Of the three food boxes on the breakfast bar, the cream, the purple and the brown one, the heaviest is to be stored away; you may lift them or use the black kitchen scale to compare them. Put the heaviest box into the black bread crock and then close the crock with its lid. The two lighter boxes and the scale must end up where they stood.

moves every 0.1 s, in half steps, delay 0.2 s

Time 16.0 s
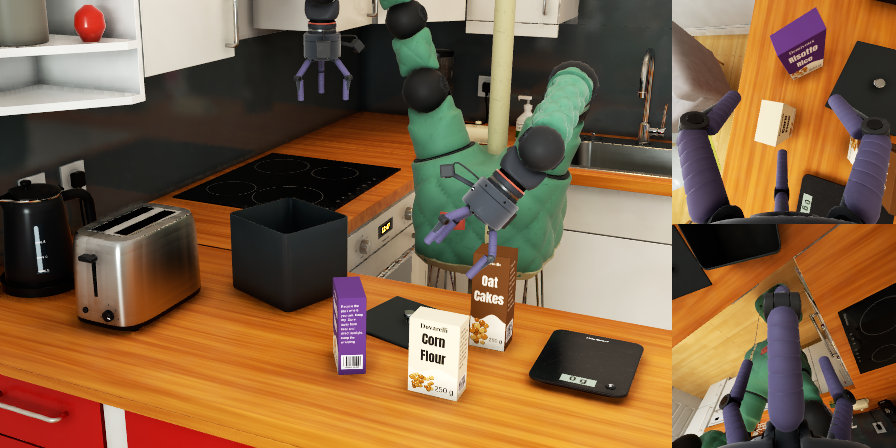C519 R497594753500600500410500543102e531514832 L551636610434574491482496598102e623577696

L481510472513460510500
L483512473513458510500
L484512476513458510500
L484512480513458510500
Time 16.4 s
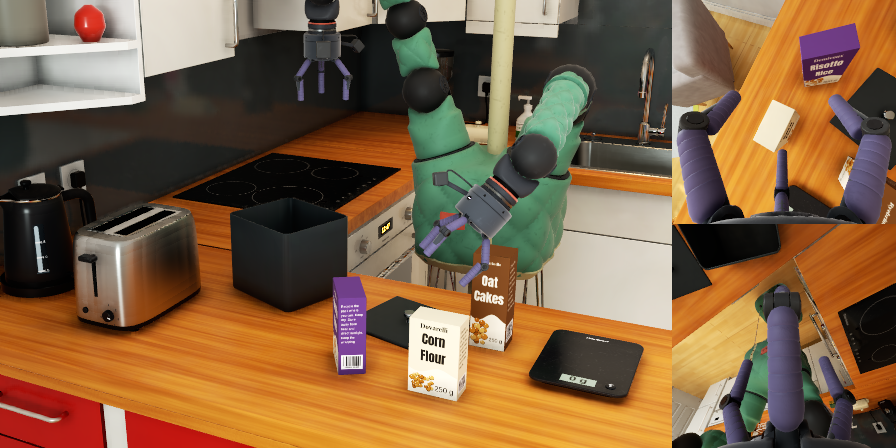C519 R497594753500600500410500543102e531514832 L547638604433572481459486590102e621579696

L486514481513460510500
L489516485513460510500
L492518488513462510500
L494512493508474508500
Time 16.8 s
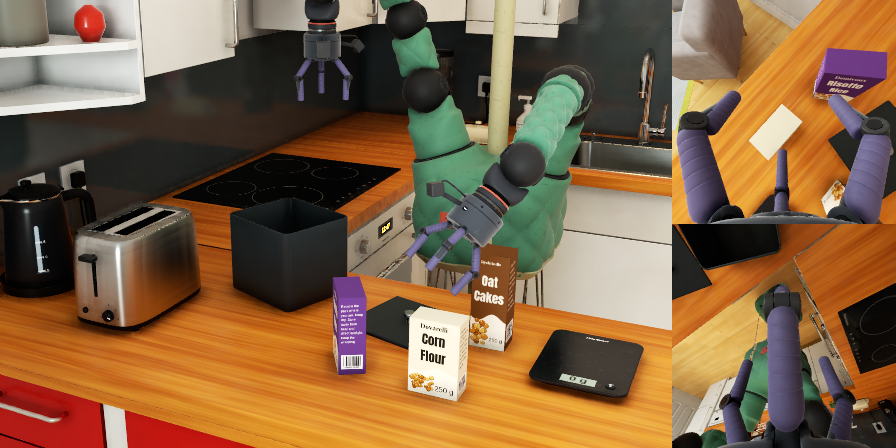C519 R497594753500600500410500543102e531514832 L544641600435570470439475575102e619580696

hold
hold
hold
L503522503
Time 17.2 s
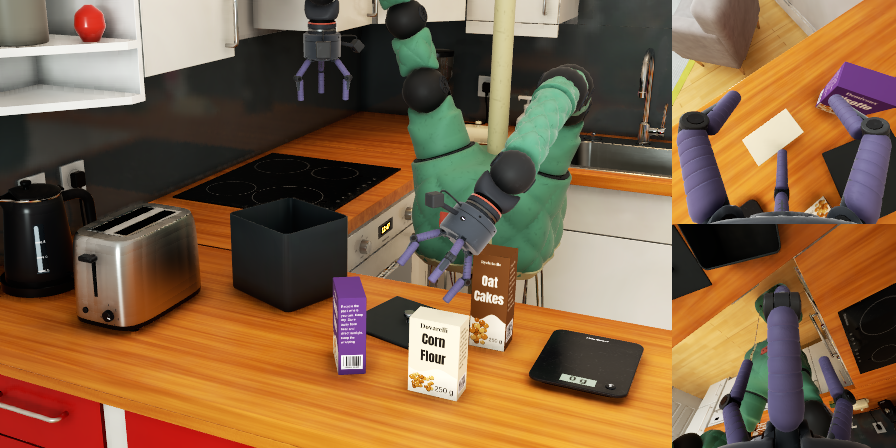C519 R497594753500600500410500543102e531514832 L543643598437569464429469564102e619579697

L503552503
L502588505
L500602504500498500500
L499604508
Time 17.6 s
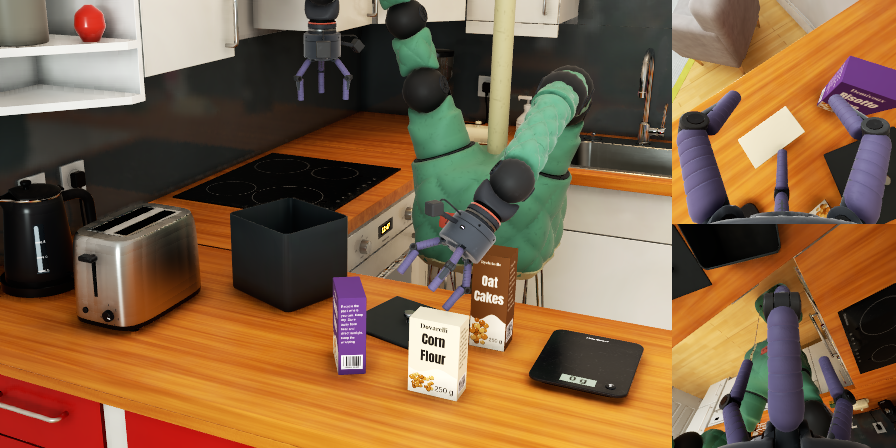C519 R497594753500600500410500543102e531514832 L543650598437569464429469564101e619583696

L499574506499498502486
L506542516505500498500
L512516523510500496500
L516504533517500492500
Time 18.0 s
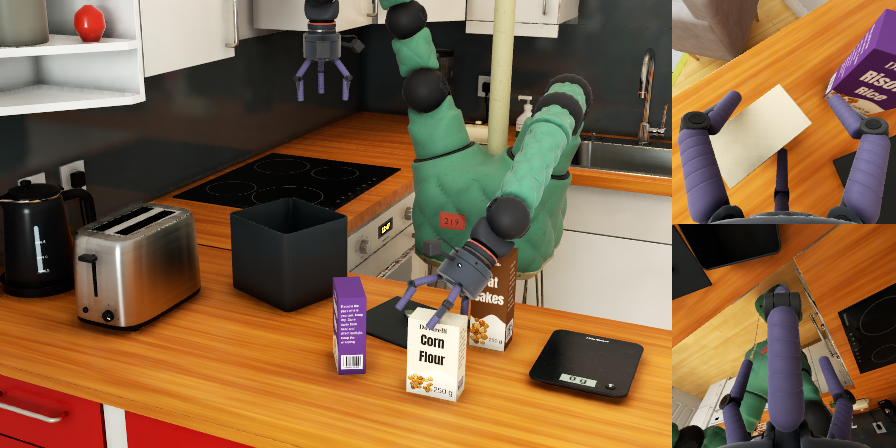C519 R497594753500600500410500543102e531514832 L542665599438569464429469563101e617592695

L515514541519500491500
L515516541522500490500
L516514539522500490500
L517510537521500492500
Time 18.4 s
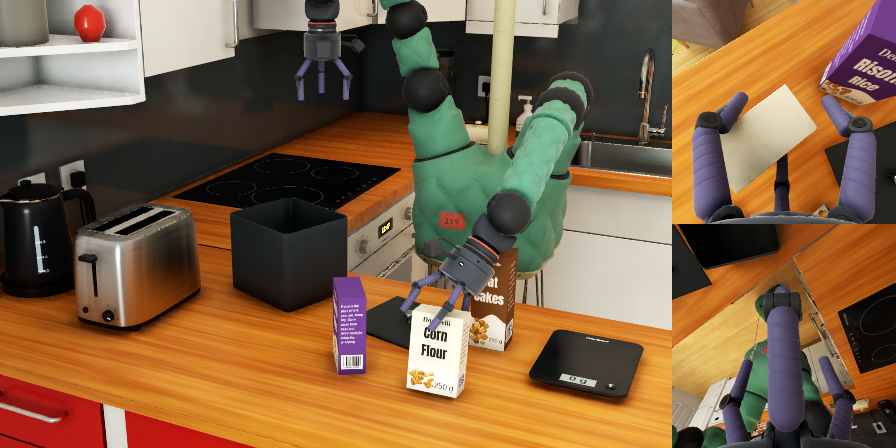C519 R497594753500600500410500543102e531514832 L545665604442576470427467560089e618589695

L517500531518500493500
L512492523
hold
L502496505
